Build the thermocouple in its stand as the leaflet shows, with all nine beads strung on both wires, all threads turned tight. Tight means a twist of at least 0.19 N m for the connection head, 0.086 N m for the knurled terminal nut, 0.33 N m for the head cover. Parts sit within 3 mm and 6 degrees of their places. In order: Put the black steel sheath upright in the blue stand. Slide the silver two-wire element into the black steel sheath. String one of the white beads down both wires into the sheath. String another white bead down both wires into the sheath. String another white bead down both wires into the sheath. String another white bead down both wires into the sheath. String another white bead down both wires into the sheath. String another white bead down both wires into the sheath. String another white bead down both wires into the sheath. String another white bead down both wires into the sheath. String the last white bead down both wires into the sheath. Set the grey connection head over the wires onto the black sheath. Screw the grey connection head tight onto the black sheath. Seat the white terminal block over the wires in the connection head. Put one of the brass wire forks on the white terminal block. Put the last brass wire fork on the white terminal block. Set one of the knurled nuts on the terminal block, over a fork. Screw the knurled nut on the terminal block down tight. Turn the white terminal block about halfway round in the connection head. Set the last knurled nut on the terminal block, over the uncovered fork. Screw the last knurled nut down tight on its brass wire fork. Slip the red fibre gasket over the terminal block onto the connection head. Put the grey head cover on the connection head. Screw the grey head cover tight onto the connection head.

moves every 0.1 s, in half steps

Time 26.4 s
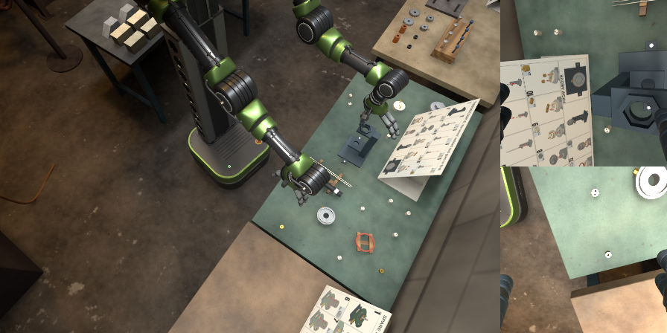C566 R533761344500600500570500429126t500425646i512574647m488574647e487675388 L623755405534588466438548563126t500575645i512426647m488426647e554693475

R496496504t500501500i500499500m500499500 L498498502t500499500i500501500m500501500
R493504507498506502500t500509500i500491500m500491500 L498492502t500491500i500509500m500509500
R489518511494516501500t500512500i500488500m500488500 L498480502t500488500i500512500m500512500
R480538522489532505500t500511500i500489500m500489500 L498472502t500489500i500511500m500511500
R471560533487550509500t500510499i500490499m500490499 L498470502t500489500i500511500m500511500
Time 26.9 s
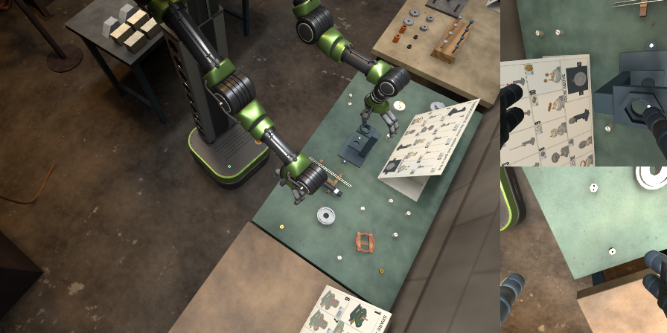C566 R532766346498600496562499421107t500437646i512561647m488561647e486678390 L623753405533588466438548563108t500563646i512438647m488438647e554693475

R453580550485568515500t500511500i500489500m500489500 L498476502t500489500i500511500m500511500
R431594566486584519500t500511500i500489500m500489500 Lt500489500i500511500m500511500
R408602581492592521500t500512500i500488500m500488500 L498492502t500489500i500511500m500511500
R387602589502596520500t500511500i500489500m500489500 Lt500489500i500511500m500511500
R372598594512594519500t500511500i500489500m500489500 Lt500489500i500511500m500511500
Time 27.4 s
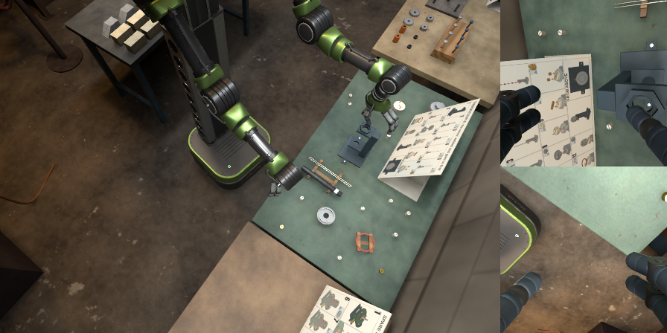C566 R515786360481598497505498400074t500454646i512545647m488545647e473696400 L623750405533588466438548563075t500547646i512455647m488455647e554693475

R364594595521594516500t500511500i500488500m500488500 Lt500489500i500511500m500511500
R362592597527592513500t500512500i500488500m500488500 Lt500497500i500502500m500502500
R360594595533592507500t500512500i500488500m500488500 Lt500488498i500509499m500509499
R362594595540596500500t500512500i500488500m500488500 Lt500498500i500502500m500502500
R362596595543602492500t500503499i500497499m500497499 Lt500488498i500510499m500510499
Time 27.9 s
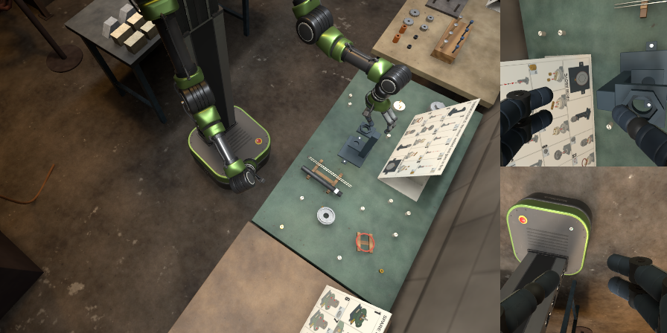C566 R490804378482594529447515416043t500469646i512530647m488530647e451709410 L623750405533588466438548563053t500535645i512464646m488464646e554693475

R368596596539610490500t500512497i500490498m500490498 Lt500501500i500501500m500501500
R374594596535618493500t500503499i500498499m500498499
R384592597530622503500t500512497i500491498m500491498
R390590598525624512500t500499501i500499501m500499501
R394590594524622524500t500506499i500495500m500495500
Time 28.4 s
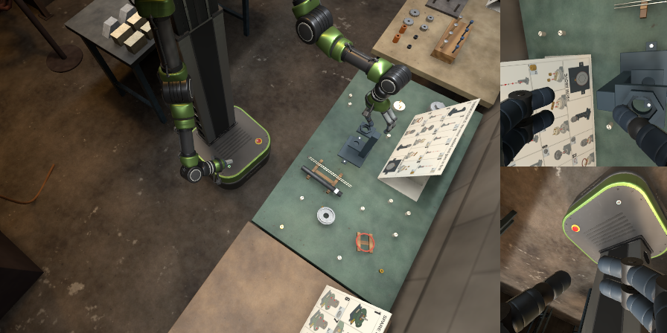C566 R462825400525583551404529499026t500479644i512522646m488522646e432715422 L622750405534588466438548563053t500535645i512466646m488466646e554692475

R395590590523620536500t500496502i500502501m500502501
R393588588528616545500
R393586588531612551500
R397580588535608556500
R401574591539604558500
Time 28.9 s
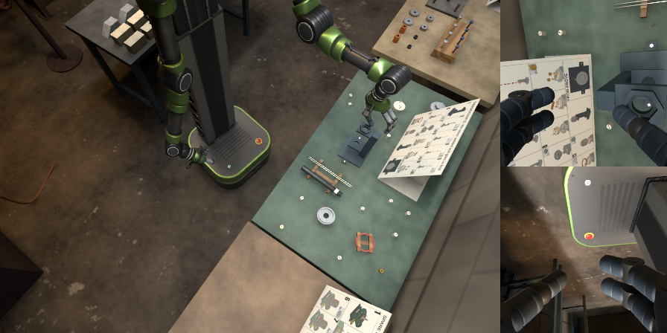C566 R441843418538583542434493574030t500476645i512523646m488523646e427717437 L623750405533588466438548563053t500535645i512466646m488466646e554692475

R413564588537594554500
R426552581536582548500
R445538567528564539500
R461526552521546530500
R475514534514528519500
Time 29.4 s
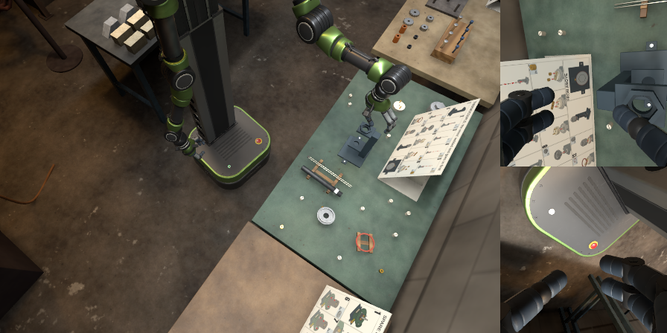C566 R429852433537584540485463592030t500476645i512523646m488523646e429717442 L623750405533588466438548563053t500535645i512466646m488466646e554692475

hold
R491502507503504506500
hold
hold
hold
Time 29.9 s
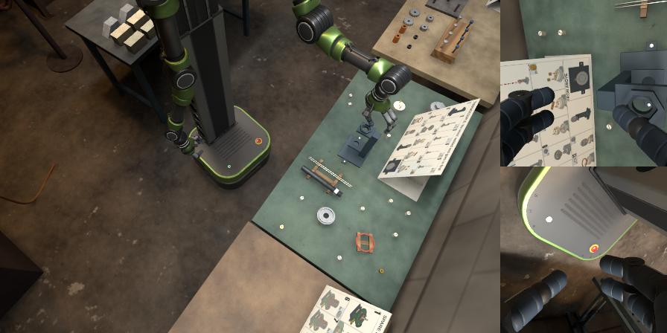C566 R428852434535584541490460591030t500476645i512523646m488523646e431717443 L623750405533588466438548563053t500535645i512466646m488466646e554692475

hold
hold
R496500502 L498498504
hold
hold
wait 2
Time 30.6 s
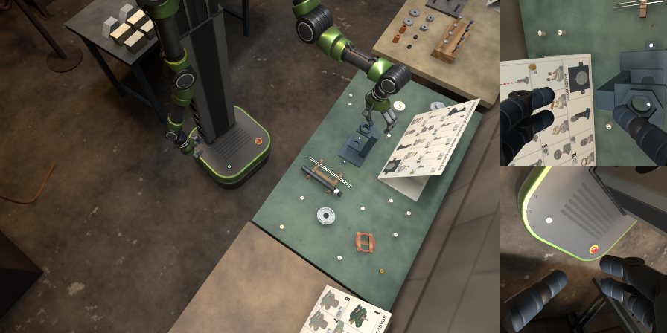C566 R428853434535584541490460591030t500476645i512523646m488523646e430717443 L622750405533588466438548563053t500535645i512466646m488466646e554692475

B502497499
B507489498
B513479497
B519469495
L493498489 B524460493
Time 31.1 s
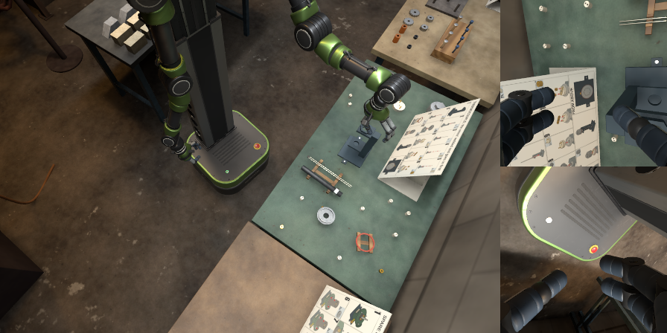C566 R424852423535585540491460591030t500476645i512523646m488523646e427717434 L619750392533588465439548563053t500535645i512466646m488466646e552692464

B528453492
B531449491
B532447491
B532446491
B531448491
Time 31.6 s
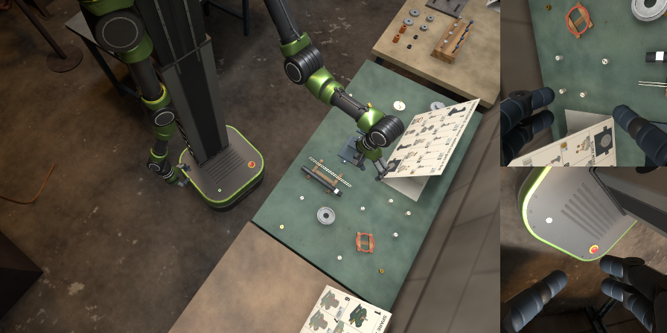C566 R413853391537584539494460591030t500476645i512523646m488523646e417717403 L606750353532588465441548566053t500535645i512466646m488466646e542693430

B529452492
B525458493
B521465494
B516475495
B509485497
